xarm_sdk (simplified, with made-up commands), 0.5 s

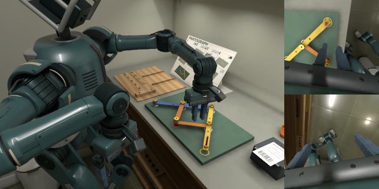R 311 -312 231, -1 0 -100, -38 -92 0, 110. L 521 8 180, 1 -1 -100, -88 -48 0, 23. Base. Camera 466 -663 676, -20 83 -52, 97 22 -3
right.set_servo_cartesian([310.9, -312.5, 230.9, 179.9, 0.3, -22.6])
right.set_gripper_position(850)
left.set_servo_cartesian([520.9, 8.3, 179.9, 180.0, -0.9, -61.1])
left.set_gripper_position(177)
base.move(0.0, 0.0, 0.0)

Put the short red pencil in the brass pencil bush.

right.set_servo_cartesian([311.0, -312.5, 230.8, 179.9, 0.3, -22.6])
left.set_servo_cartesian([503.6, 16.3, 172.8, 179.7, -0.6, -61.1])
base.move(0.0, -0.1, 0.0)
